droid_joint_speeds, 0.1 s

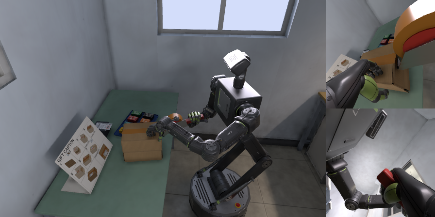R joints -3 16 -35 118 -26 46 62, 276 58 313, 15 97 18, 0 -19 98, 0, tips 18 60 99, 20 37 75, 4 33 74, -9 28 73, -19 28 72. L joints 77 29 -75 85 85 -59 -13, 544 25 207, 3 -3 -100, -42 90 -4, 49, tips 15 -15 124, 21 -76 125, 4 -81 126, -13 -80 122, -28 -82 109. Torso joints 426. Base. Camera 696 1101 1177, -15 -81 -57, -98 19 -1

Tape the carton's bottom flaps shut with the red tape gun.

[-0.01, 0.03, 0.04, -0.18, 0.04, 0.24, -0.06, 1.00, 0.000, 0.000, 0.000, 0.000, 0.000, 0.000, 0.000, 0.000, 0.000, 0.000, 0.000, 0.000, 0.000, 0.000, 0.000, 0.00, 0.00, 0.00, 0.00, 0.00, 0.00, 0.00, 0.52, 0.000, 0.000, 0.000, -0.002, -0.010, 0.008, 0.000, 0.000, 0.000, 0.000, 0.000, 0.000, 0.000, 0.000, 0.000, 0.000, 0.000, 0.000, 0.00]
